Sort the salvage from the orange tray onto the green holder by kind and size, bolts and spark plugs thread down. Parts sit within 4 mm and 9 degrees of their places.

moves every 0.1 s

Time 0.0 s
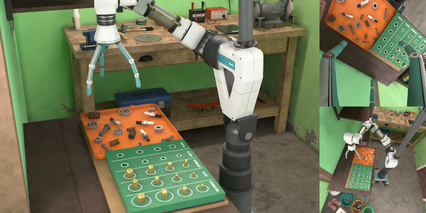C525 R459633588500600500539500408175t500404700i583548700m417548700e471575678

R502499499
R502503499t500506500i495497500m505497500
R502510499t500512500i490494500m510494500
R501513500t500512500i490494500m510494500
R501510500t500511500i491495500m509495500
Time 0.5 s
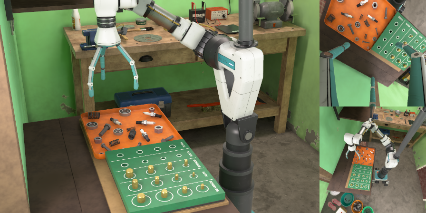C525 R459636588500600500539500408156t500415700i573542700m427542700e470576678

Rt500511500i490495500m510495500
Rt500511500i491495500m509495500
Rt500511500i491495500m509495500
Rt500511500i491494500m509494500
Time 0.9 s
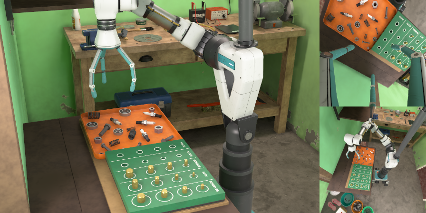C525 R459637588500600500539500408129t500430700i562536700m438536700e470576679

Rt500511500i491494500m509494500
Rt500511500i490494500m510494500
R502498499t500511500i490495500m510495500
R503498499t500511500i490495500m510495500
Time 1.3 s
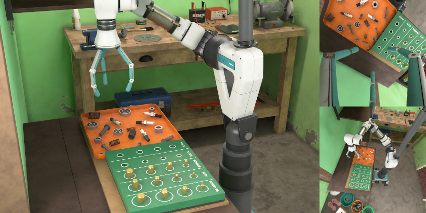C525 R459637588500600500539500408100t500445700i549528700m451528700e470576679

Rt500512500i490494500m510494500
R503498499t500512500i490494500m510494500
Rt500512500i490494500m510494500
Rt500512500i489494500m511494500
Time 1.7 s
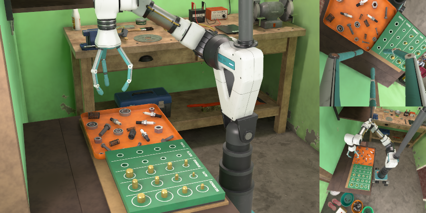C525 R460637588500600500539500408070t500460700i537521700m463521700e470576678

Rt500505500i490494500m510494500
Rt500504500i495497500m505497500
Rt500504499i497498499m503498499 B499503497
Rt500502500i499499500m501499500 B496512488
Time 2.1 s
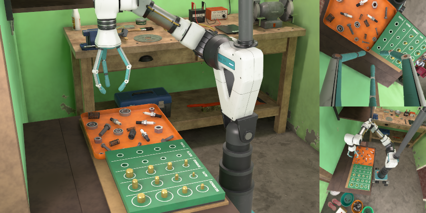C525 R460637588500600500538500408051t500468700i528516700m472516700e470576678

B493524475
Rt500499500 B489538462
B487549451
B485558442
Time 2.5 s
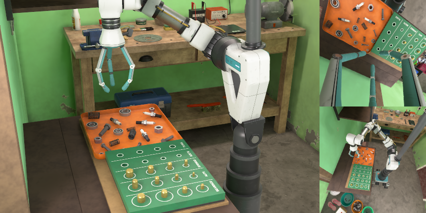C525 R464636590501600499529499404050t500469699i527515700m473515700e483576676

B484563437
B483564434
B483562435
B484558439
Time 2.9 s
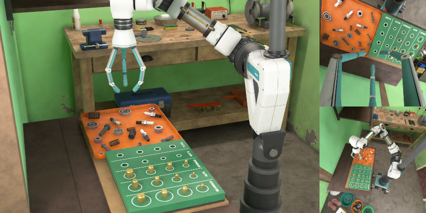C525 R474636588500600500511500401050t500469699i527515700m473515700e508576672

B486551447
B489542456
B492531468
B495518482
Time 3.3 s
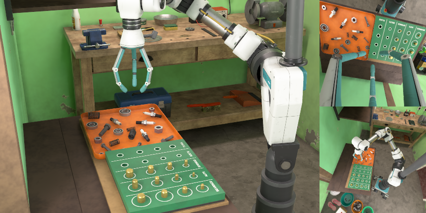C525 R480636588500600500498500400050t500469699i527515700m473515700e525576668

hold
hold
hold
hold
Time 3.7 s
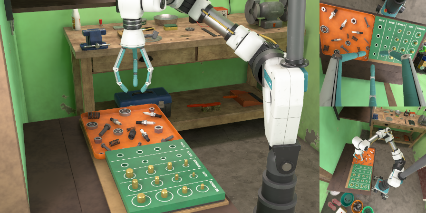C525 R480637589500600500497500400050t500469699i527515700m473515700e527576668

hold
hold
hold
hold
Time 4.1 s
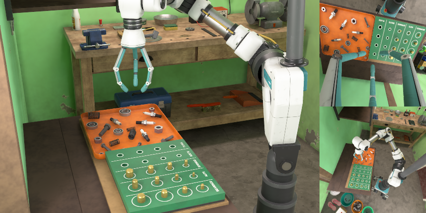C525 R480636589500600500497500400050t500469699i527515700m473515700e526576667

hold
hold
hold
R501500499
Re499498501
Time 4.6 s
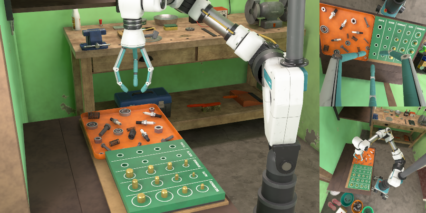C525 R480636588500600500497500400050t500469699i527515700m473515700e526576667

Re500495502
Re500491502
Re500489502
Re499488502
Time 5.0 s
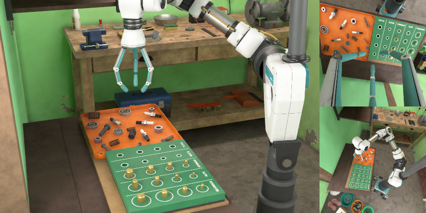C525 R480636589500600500497500400050t500469699i527515700m473515700e526573667

Re499486502
Re499486502
Re499487502
R501499499e499490502
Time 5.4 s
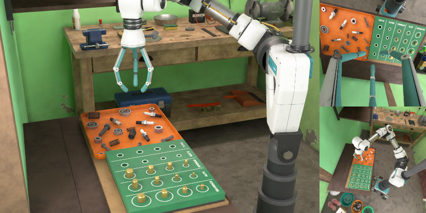C525 R480637589500600500497500400050t500469699i527515700m473515700e526568667

Re499493502
hold
hold
hold
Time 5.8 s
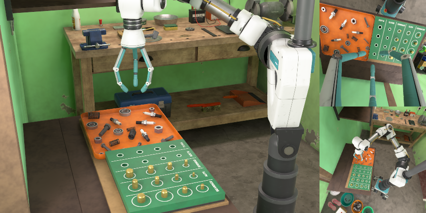C525 R480637589500600500497500400050t500469699i527515700m473515700e526566668

hold
R504506504500498500500t500502500i497499500m503499500
R507515511500496500500t500504500i494497499m506497499
R511529523500493500500t500512497i484491495m516491495
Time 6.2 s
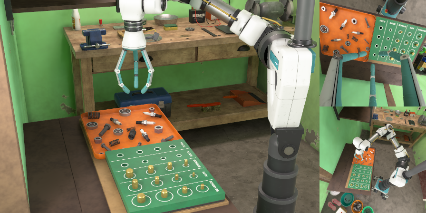C525 R481639590500600500500500400041t500472699i523513699m477513699e526567669

R515539532500491500500t500502500i497498499m503498499e509521537
R517545538500490500500t500497501i505503501m495503501e512524542
R519547540500489500500
R519547540500489500500
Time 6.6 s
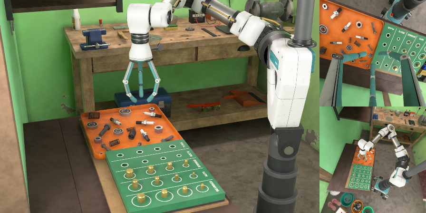C525 R486654603500600500511500401043t500472700i524514699m476514699e530574681

R519547541500489500500
R519547541500489500500
R519547541501489500500e522529539
R519547540501489500500e523528536
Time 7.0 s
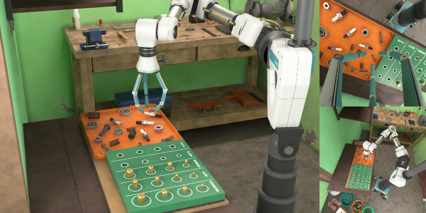C525 R491669616500600500523500403044t500472700i524514699m476514699e535584694

R519547540501489501500e525527534
R519547540500489500500e528529535
R518546539500489500500e528528532
R516542535500490500500
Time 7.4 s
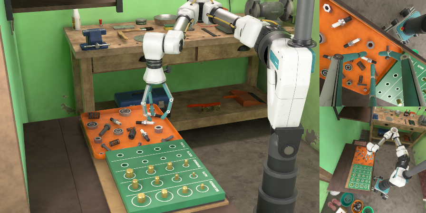C525 R497684629500600499534499406044t500472700i524514699m476514699e543593705

R513535528500492500500
R509523517
hold
R502503502501499501500
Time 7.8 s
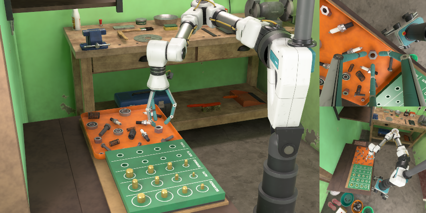C525 R500692635500600499540499408044t500472700i524514699m476514699e548598710

hold
R501499499
hold
R501501499
R501506499
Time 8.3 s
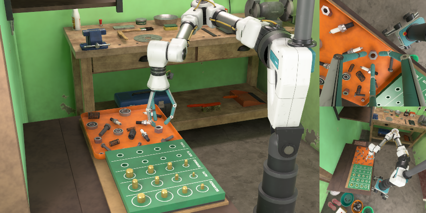C525 R500692636500600500540500408044t500472700i524514699m476514699e548598710

R501510499
R500514499
R500515499
R501515499
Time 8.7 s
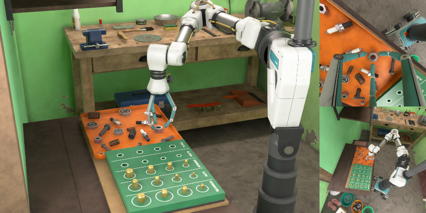C525 R499697636500600500540500408044t500472700i524514699m476514699e548600710

R501514499500500500500
R501511499
R500508499
hold
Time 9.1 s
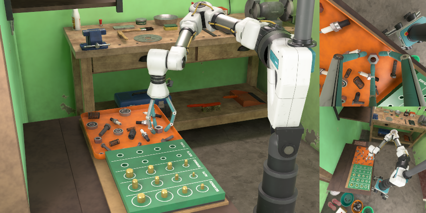C525 R499701636500600500540500408044t500472699i525514699m476514699e547602710

R501502499
Ri500500501
Rm500500501
hold
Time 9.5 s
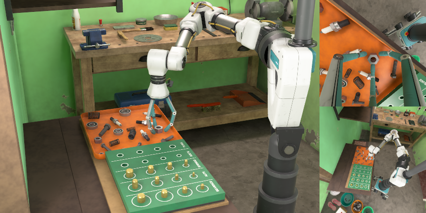C525 R499701636500600500540500408044t500472699i525514699m476514699e547603709

hold
R501500499t500505500i496498500m503498500
R501499499t500511500i491495500m508495500
Rt500512500i490494500m510494500
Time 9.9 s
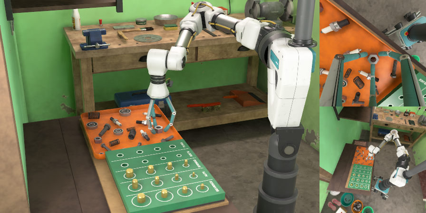C525 R499701636500600500540500408035t500477699i521512699m479512699e547603710

Rt500505500i491495500m509495500
R502499499t500502499i497499499m503498499
Rt500507497i491495496m509495496
Rt500513496i485492494m515492494
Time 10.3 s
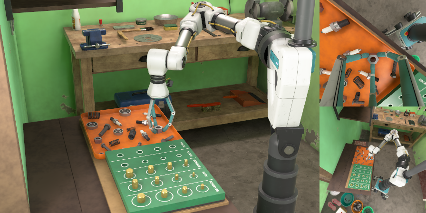C525 R499701636500600500540500408028t500481699i519511699m482510700e547603710

Rt500514495i482490493m518490493
R501495499i483490494
R501489499
R500483493
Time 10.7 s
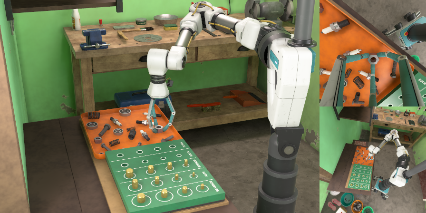C525 R499700636500600500540500408026t500482698i518511699m483511699e547602710

R498480483t500512497e492487492
R496479467
R492479450
R490479437
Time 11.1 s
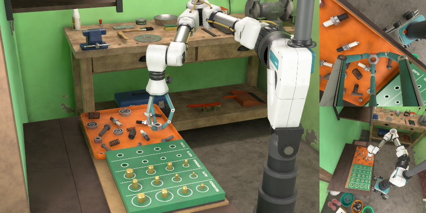C525 R498694628500600500540500408026t500482699i518510699m483510699e542598705

R490480429e455485450
R490481426
R490483425
R490485426
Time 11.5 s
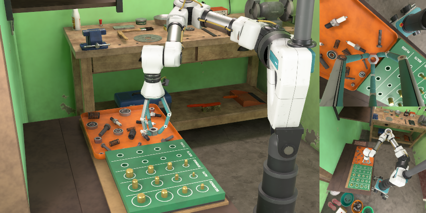C525 R494688605500600501540501408026t500482699i518510699m483510699e527593687

R489486426e466494439
R489487426e470493437
R489488425500500500500e473495434
R490489425e477497433
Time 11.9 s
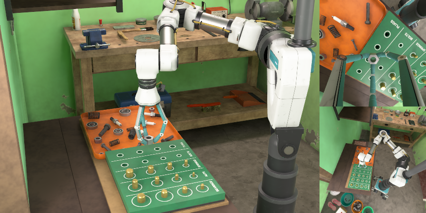C525 R490684582500600501540501408026t500482699i518510699m483510699e516591667

R489491425e481500433
R489492425e485502433
R489494424499500500500e488506431
R489496424e492508430
